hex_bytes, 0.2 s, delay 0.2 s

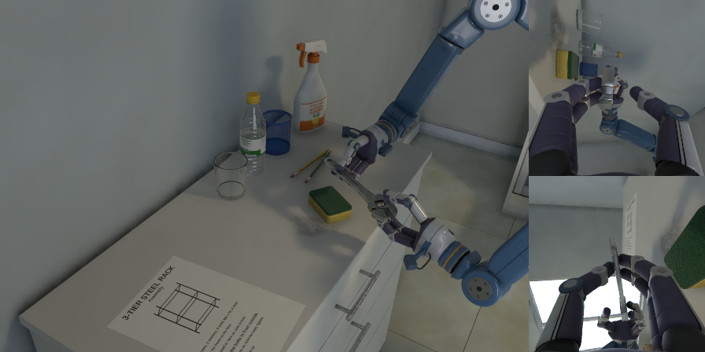R 180 635 976, -66 14 -74, 3 99 16, 2, tips 0 -10 145, 12 8 146, -12 10 147. L 260 648 866, -66 -19 73, 2 -97 -24, 37, tips 0 27 145, 12 -27 147, -12 -28 147. Camera 1623, 1 56 83, 100 -2 0

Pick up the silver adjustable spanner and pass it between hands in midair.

8058088017F680A808FFF80080080080080080080080080080E86667F80080080070380080080080080080080082D80C
